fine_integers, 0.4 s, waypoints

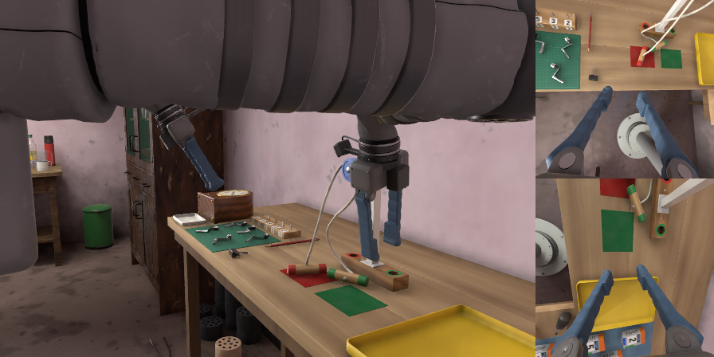R 631 -112 142, 23 12 -97, 97 0 23, 45. L 528 286 214, 43 -28 -86, -35 -93 13, 47. Camera 49 -542 358, 61 78 -14, 79 -61 0
63118,-11193,14232,21250,21646,3766,4546,52813,28627,21408,28011,-4570,7208,4723

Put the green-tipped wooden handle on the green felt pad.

69741,-3307,8958,20869,24422,6093,4100,50112,31440,24597,28554,-3902,6793,4723
